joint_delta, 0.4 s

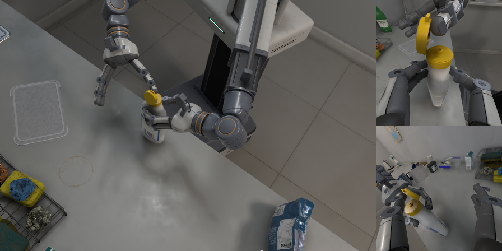R joints -26 84 53 68 -42 33, 561 249 1059, 37 87 -34, 82 -47 -32, 126, tips 0 -75 146, 12 74 147, -12 74 147. L joints 41 80 84 61 -105 -19, 497 290 1006, 31 -86 -41, -94 -34 0, 35, tips 0 26 145, 12 -24 147, -12 -27 147. Torso joints 686. Camera 814 730 1780, -39 -37 -84, -81 57 13

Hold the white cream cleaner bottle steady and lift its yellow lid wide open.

R503506528495496506500t500500500i500500500m500500500 L499498501498502499485t500479493i500518494m500520494
